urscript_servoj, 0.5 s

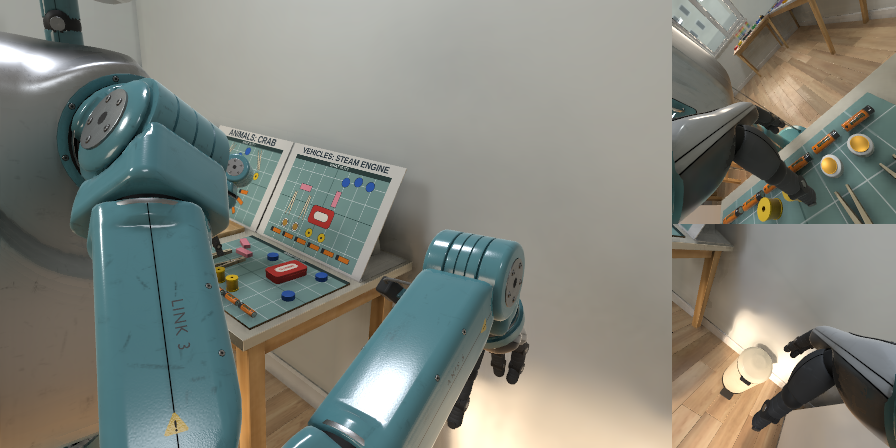R joints -28 47 44 132 57 -73 9, 351 -444 884, 0 0 -100, 100 0 0, 96, tips 15 -12 123, 21 106 124, 4 106 125. L joints 78 48 -92 98 102 -98 -128, 363 263 803, 0 0 -100, 100 1 0, 96, tips 16 11 123, 24 -105 125, 6 -104 125. Torso joints 265. Base. Camera -80 -613 1242, 67 66 -34, 71 -70 4
servoj([-0.4920, 0.8207, 0.7599, 2.3075, 1.0022, -1.2695, 0.1504]) # right
rq_move(0) # right
set_thumb([0.015, -0.012, 0.123]) # right
set_index([0.021, 0.106, 0.124]) # right
set_middle([0.004, 0.106, 0.125]) # right
servoj([1.3530, 0.8350, -1.6001, 1.7116, 1.7771, -1.7062, -2.2408]) # left
rq_move(0) # left
set_thumb([0.016, 0.011, 0.123]) # left
set_index([0.024, -0.105, 0.125]) # left
set_middle([0.006, -0.104, 0.125]) # left
set_torso([0.265])
set_base([0.000, 0.000, 0.0000])

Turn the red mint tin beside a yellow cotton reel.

servoj([1.3443, 0.7782, -1.5270, 1.5533, 1.8720, -1.6371, -2.0565]) # left
rq_move(36) # left
set_thumb([0.015, -0.001, 0.124]) # left
set_index([0.024, -0.095, 0.125]) # left
set_middle([0.006, -0.094, 0.126]) # left
set_base([0.000, 0.000, 0.0001])
